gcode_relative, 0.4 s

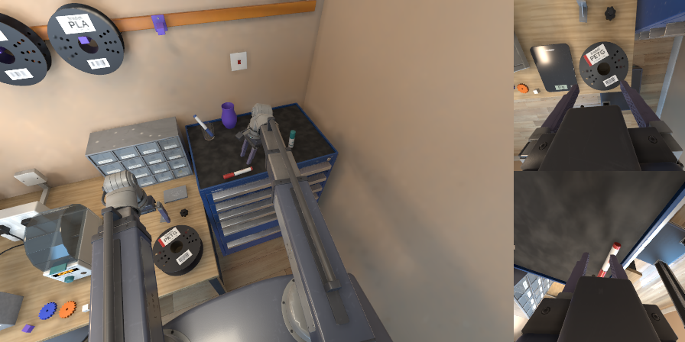R 654 -192 1018, 6 28 -96, -95 -27 -13, 40. L 467 207 1008, 0 0 -100, 0 -100 0, 80. Camera 33 -25 1702, 60 -21 -77, -33 -94 0

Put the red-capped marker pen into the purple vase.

T1 G91 G1 X-21.7 Y-11.4 Z1.7 A0.9 B6.7 C-9.0 S39.5
